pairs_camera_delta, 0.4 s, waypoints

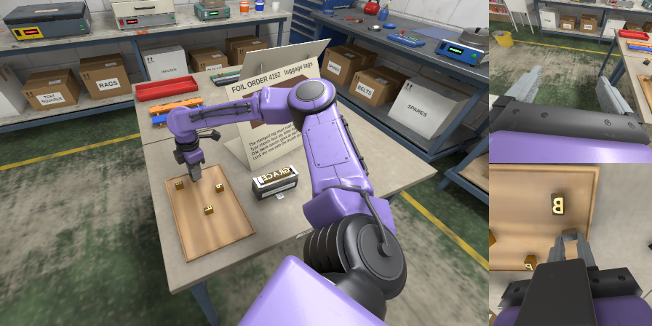R -167 34 746, -1 70 71, -59 -58 57, 24. L -499 225 90, -50 -33 80, 86 -27 43, 94. Base. Head -50 46. Camera 1458, 0 -70 -71

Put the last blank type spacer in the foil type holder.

R: position x=+10 y=-35 z=-36 rotation rx=+0.0 ry=-0.4 rz=-0.3 grip=-24 | L: position x=-1 y=+0 z=+0 | base forward=+0 left=+0 turn_left=+0.0 | head pan=-0.4 tilt=-0.1
